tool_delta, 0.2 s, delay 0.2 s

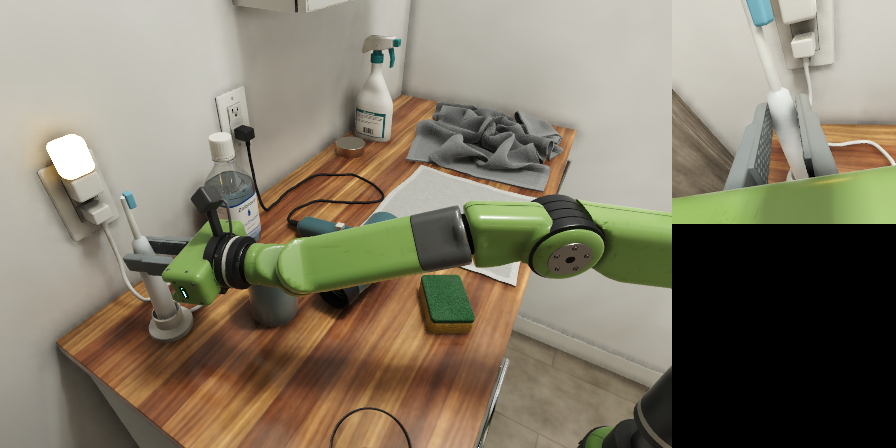R -262 347 386, -95 14 27, 27 0 96, 25. Camera 493, 0 61 79, 100 0 0

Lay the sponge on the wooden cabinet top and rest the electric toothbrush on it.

R536499495500500500487
